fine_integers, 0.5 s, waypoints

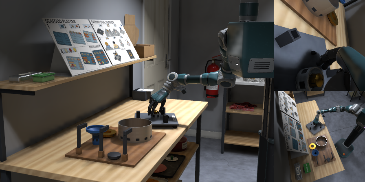R 360 -568 886, 25 -22 -94, 72 69 3, 68, tips 15 5 124, 23 88 126, 6 88 126, -10 40 65, -21 39 58. Base. Camera 590 1384 1390, -6 -98 -19, -100 6 0
36019,-56790,88646,11121,25895,-1513,6792,1512,504,12448,2344,8810,12564,645,8781,12564,-968,4050,6496,-2147,3885,5822,0,0,0

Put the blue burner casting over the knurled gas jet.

36024,-56741,90660,11127,25898,-1503,6797,1519,514,12450,2339,8817,12565,641,8802,12566,-967,4050,6638,-2147,3885,5922,-3,-1,-2
